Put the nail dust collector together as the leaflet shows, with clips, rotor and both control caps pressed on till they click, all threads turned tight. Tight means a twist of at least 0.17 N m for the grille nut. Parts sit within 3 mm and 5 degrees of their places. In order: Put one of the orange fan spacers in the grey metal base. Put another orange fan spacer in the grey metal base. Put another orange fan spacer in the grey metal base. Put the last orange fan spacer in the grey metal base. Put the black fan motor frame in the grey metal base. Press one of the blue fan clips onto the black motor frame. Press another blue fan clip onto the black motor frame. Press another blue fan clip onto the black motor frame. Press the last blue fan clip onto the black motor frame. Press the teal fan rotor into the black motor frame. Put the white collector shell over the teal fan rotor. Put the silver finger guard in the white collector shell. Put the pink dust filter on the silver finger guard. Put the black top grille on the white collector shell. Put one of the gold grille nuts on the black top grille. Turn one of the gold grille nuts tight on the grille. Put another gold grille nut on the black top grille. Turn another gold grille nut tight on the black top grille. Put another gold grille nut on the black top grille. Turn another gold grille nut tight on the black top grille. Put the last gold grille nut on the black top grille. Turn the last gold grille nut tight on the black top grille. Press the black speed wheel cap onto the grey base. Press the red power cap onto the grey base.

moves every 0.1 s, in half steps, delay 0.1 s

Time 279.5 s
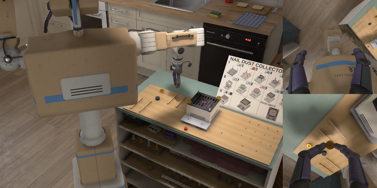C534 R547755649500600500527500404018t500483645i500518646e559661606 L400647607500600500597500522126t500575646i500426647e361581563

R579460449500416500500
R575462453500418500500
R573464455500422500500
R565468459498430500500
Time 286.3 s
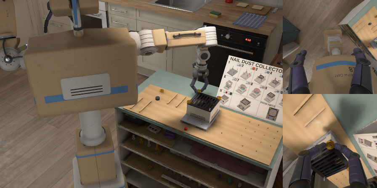C534 R576754632499600500595501531019t500483646i500518646e569652588 L400647607500600500597500522126t500575646i500426647e361581563

Rt500498500i500502500
R498498498t500496500i500504500
R498498498
Rt500496500
hold
Rt500498500
R498496498500476500500i500501500
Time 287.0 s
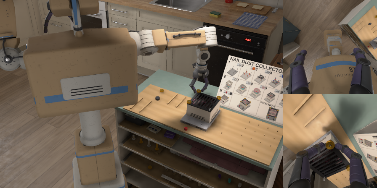C534 R576755632499600500595501531028t500477646i500522646e569653588 L400647607500600500597500522126t500575646i500426647e361581563

R498494498500430500500
R498494498500396500500
R498496496502388500500
R498496496502388500500
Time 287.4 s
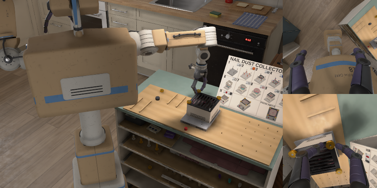C534 R576754632500600499571501570030t500476646i500523646e569653588 L400647607500600500597500522126t500575646i500426647e361581563

R498496498500388500500
R498496498500390500500
R498496498500388502500
R500496496500388500500
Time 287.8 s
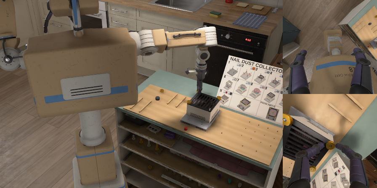C534 R576754632500600500494500600030t500476646i500523646e569653588 L400647607500600500597500522126t500575646i500426647e361581563

R498496496500388500500
R498496498500386500500
R498496498500384500500
R498496496500388502500
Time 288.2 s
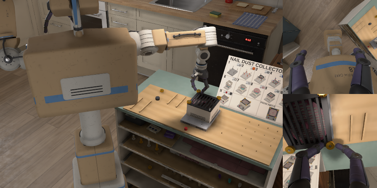C534 R576754632500600499420500560030t500476646i500523646e569653588 L400647607500600500597500522126t500575646i500426647e361581563

R498496496500388502500
R498498498502386500500
R498498498502388500500
R498496496500388500500
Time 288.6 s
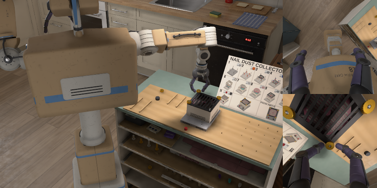C534 R576754632500600499402499479030t500476646i500523646e569653588 L400647607500600500597500522126t500575646i500426647e361581563

R498496498500386500500
R498496498502386500500
R498496498502388500500
R498496496500386500500
